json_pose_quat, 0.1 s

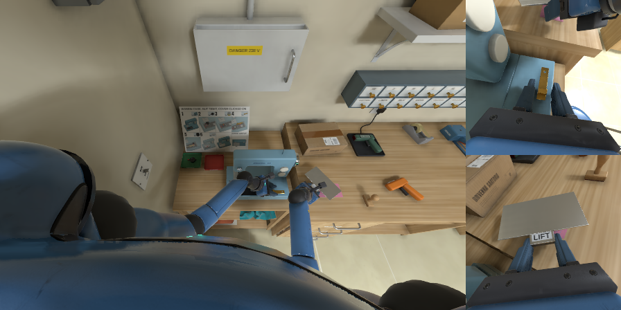R 506 -302 922, 56 -52 -65, -68 -73 0, 44. L 463 -114 890, 19 -72 -67, -97 -26 0, 34. Base. Head 15 57. Camera 98 17 1744, 52 14 -84, 25 -97 0
{"right": {"position": [0.506, -0.302, 0.922], "rotation": [0.153, 0.844, -0.332, 0.392], "gripper": 0.044}, "left": {"position": [0.463, -0.114, 0.890], "rotation": [0.248, 0.726, -0.555, 0.321], "gripper": 0.034}, "base": [0.000, 0.000, 0.000], "head": [0.256, 1.002]}

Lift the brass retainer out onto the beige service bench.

{"right": {"position": [0.506, -0.302, 0.923], "rotation": [0.153, 0.844, -0.331, 0.394], "gripper": 0.034}, "left": {"position": [0.463, -0.113, 0.892]}, "head": [0.254, 1.001]}
